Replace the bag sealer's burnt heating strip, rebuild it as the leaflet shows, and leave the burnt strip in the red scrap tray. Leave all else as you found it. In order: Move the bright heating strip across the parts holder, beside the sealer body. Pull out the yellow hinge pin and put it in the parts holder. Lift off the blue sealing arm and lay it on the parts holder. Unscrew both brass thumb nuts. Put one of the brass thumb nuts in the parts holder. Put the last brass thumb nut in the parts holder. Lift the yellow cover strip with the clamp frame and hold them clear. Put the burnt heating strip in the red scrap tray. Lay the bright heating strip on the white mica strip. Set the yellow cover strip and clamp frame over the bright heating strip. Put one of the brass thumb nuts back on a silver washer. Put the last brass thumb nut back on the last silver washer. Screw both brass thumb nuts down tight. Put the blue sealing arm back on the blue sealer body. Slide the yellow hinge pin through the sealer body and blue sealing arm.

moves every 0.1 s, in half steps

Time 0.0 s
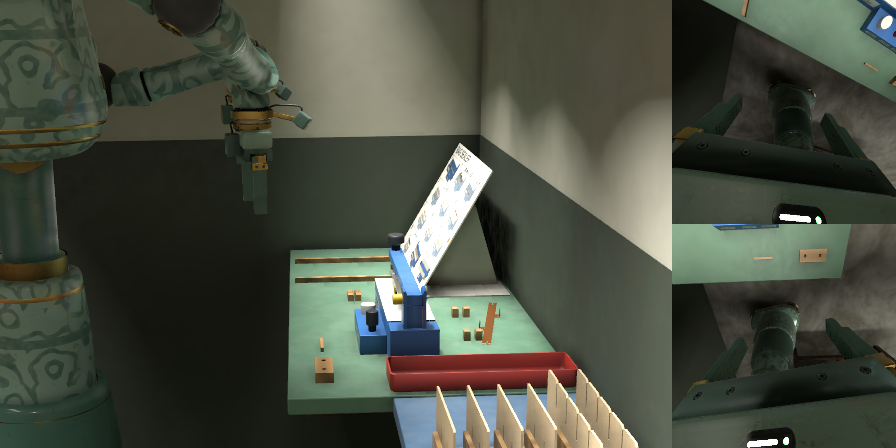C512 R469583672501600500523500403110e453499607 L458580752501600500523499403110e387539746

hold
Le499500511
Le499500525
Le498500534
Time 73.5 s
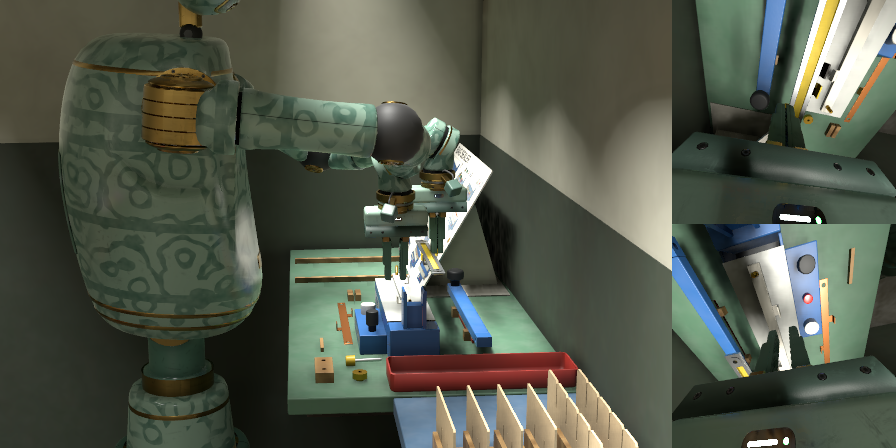C512 R529623700500600507400500497016e524549627 L552622740500600500400500497001e493576782

R493498498517500501500
R493498498517500501500 L499498499
R493498498517500501500 L496498490
R493498498517500501500 L493498480
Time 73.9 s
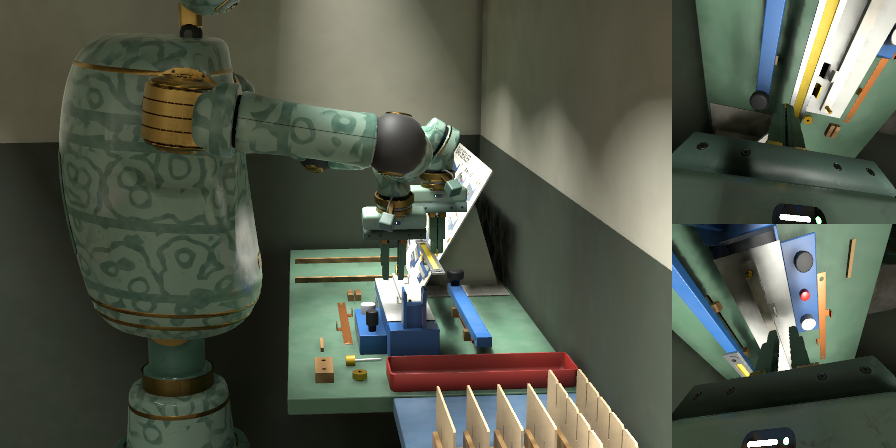C512 R528623699500598519400500497016e524552619 L551622739500600500400500496001e493576782

R495498497517500501500 L490500471e505508488
R496496498517500501500 L489500467e505510485
R493496498517500501500 L488500465
R493496498517500501500 L489500464
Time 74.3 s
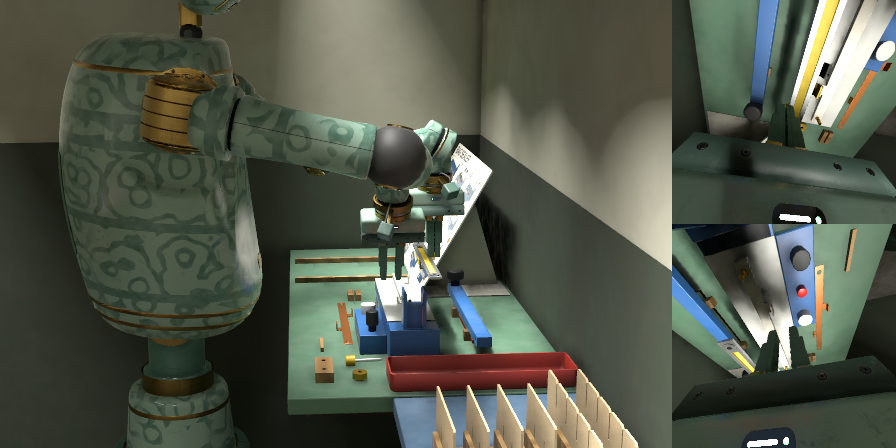C512 R527622699499595531400500496016e523555611 L549622733500600500400500497001e494578779

R495498497517500501500 L489500464
R495496497517500501500 L488500465
R493496498517500501500 L485500465
R493496498517500501500 L482500465
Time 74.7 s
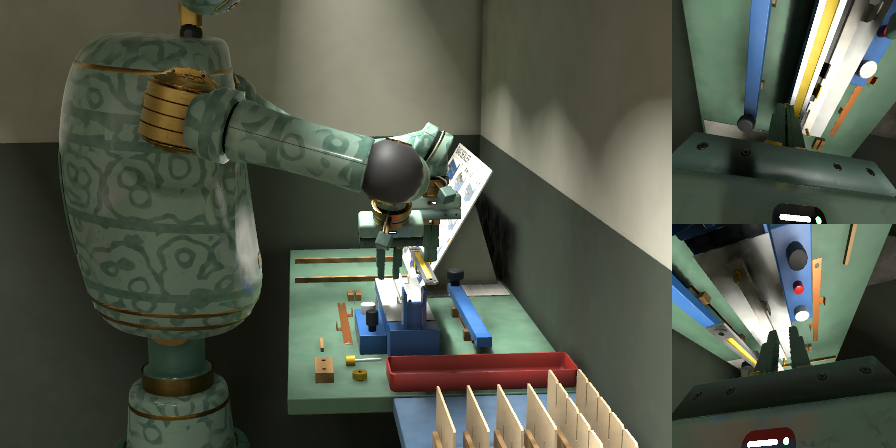C512 R526622699499590543400500496016e521560604 L547623725500600500400500497001e496578777

R493496498517500501500 L479500468
R495496497517500501500 L476500470
R495496497517500501500 L475502472
R494496500517500501500 L474502475
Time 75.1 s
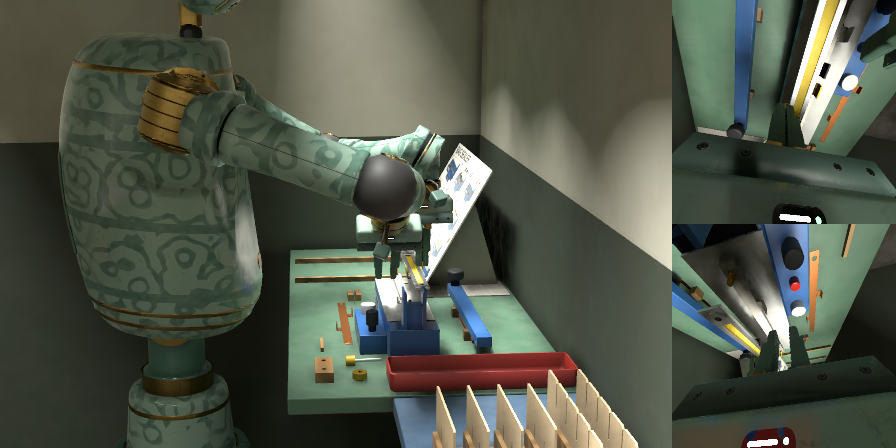C512 R525621698498584554400500496016e519564597 L542623719500600500400500496001e497579775

R493496498517500501500 L474502477
R495496497517500501500 L477502483
R495496497517500501500 L484506488
R495496497517500501500 L492508494
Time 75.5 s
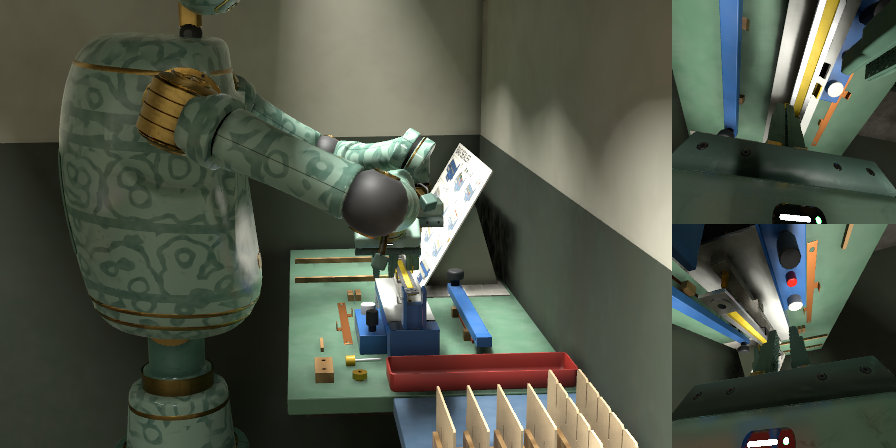C512 R524620698498577564400500496016e515568591 L537624715500600500400500497001e497580774

R495496497514500501500 L497506497
R496496498511500501500
R497496500507500499500
hold
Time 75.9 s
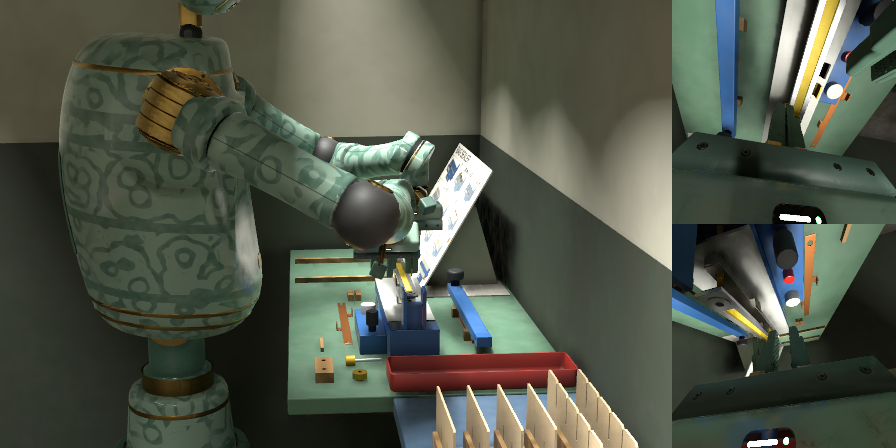C512 R523619697498571570400500496016e513571588 L537625715500600500400500497001e496580774

hold
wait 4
L499504501
R500500500 L499510501
R501506504 L499512499
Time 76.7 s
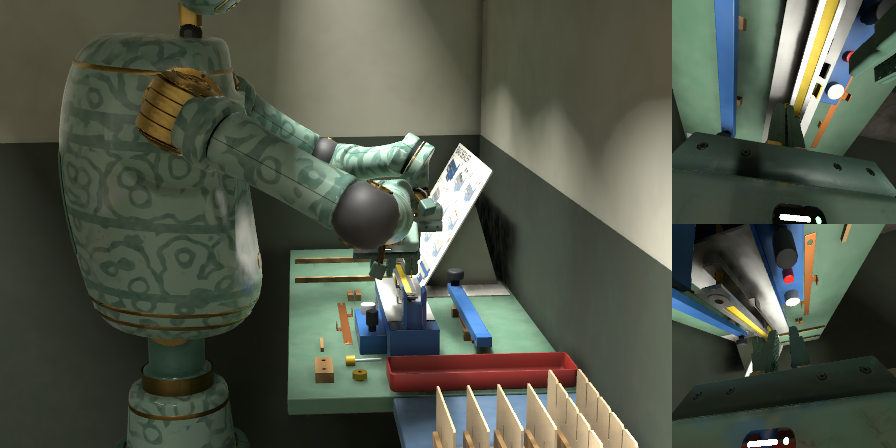C512 R523619697498571570400500496016e512571588 L537626715500600500400500497001e496581774

R502512509 L499512499e492514494
R504514510 L500514500
R508514509 L499514501
R508512509 L499514499
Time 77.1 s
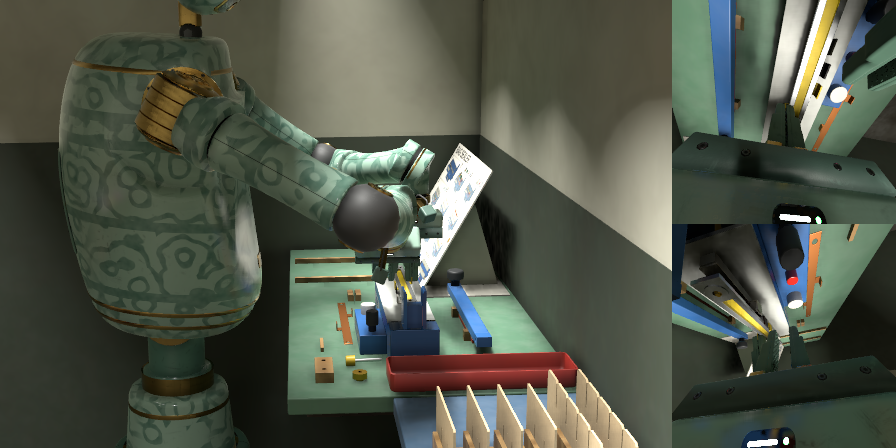C512 R524622699498571570400500496016e513572590 L537629715500600500400500497001e495583773

R508512509 L499512499
R510512508 L500506500
R508510506
R504506504 L499500501
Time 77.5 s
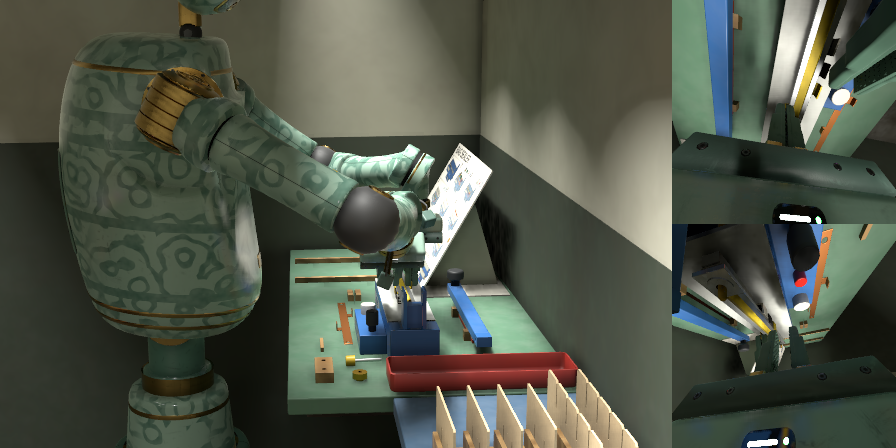C512 R526625701498571570400500496016e513574592 L537631714500600500400500497001e494584772

hold
hold
hold
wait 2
R500502500
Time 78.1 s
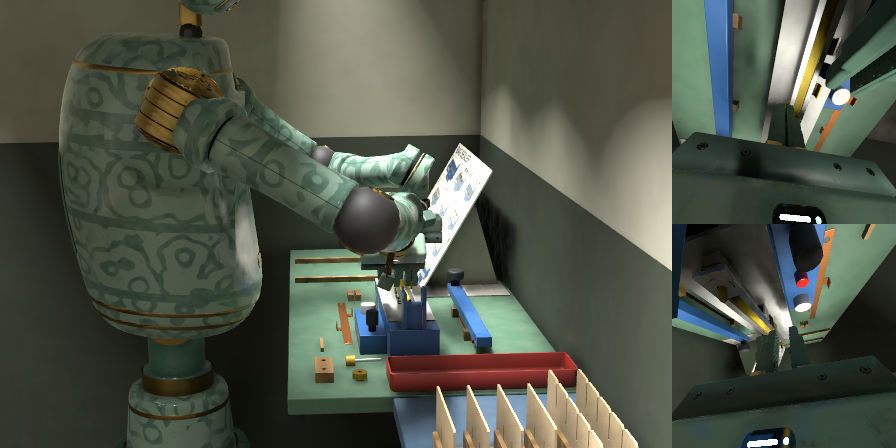C512 R527625701498571570400500496016e513574593 L537631715500600500400500497001e494584773

R500504500
R500506500
R500506500
R500506500
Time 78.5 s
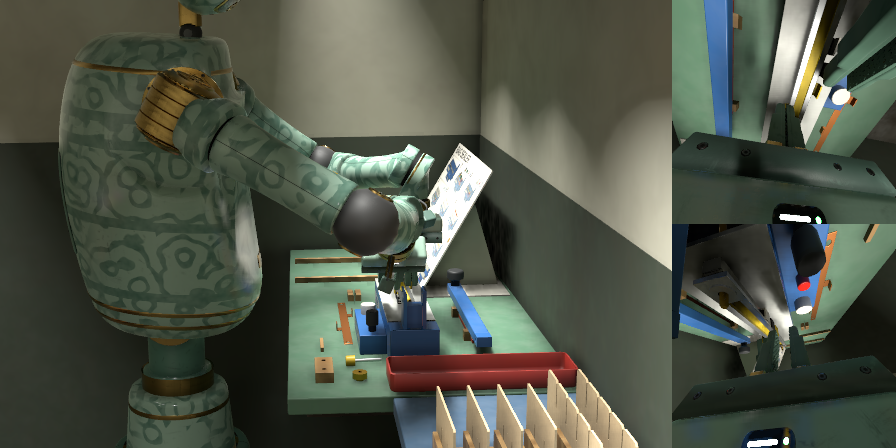C512 R527627701498571570400500496016e513574593 L537631715500600500400500497001e494584773

L500498500
L500496500
hold
L499494499
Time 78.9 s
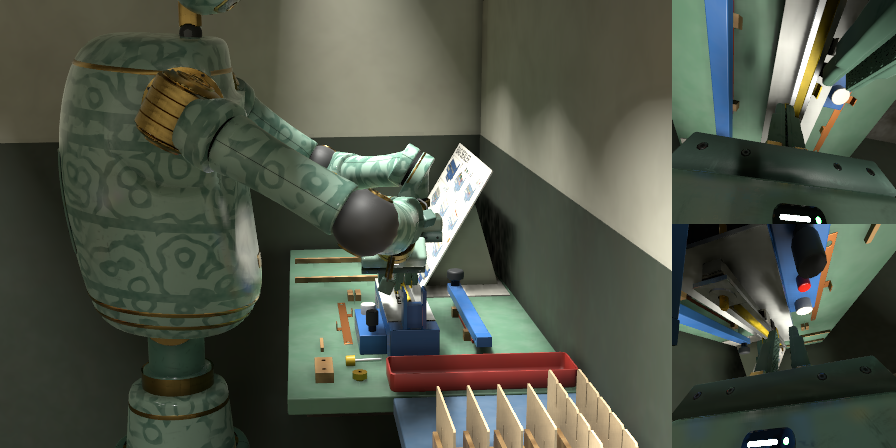C512 R527627701498571570400500496016e513575593 L537631715500600500400500497001e494584773

L499494499
L500494500
hold
hold
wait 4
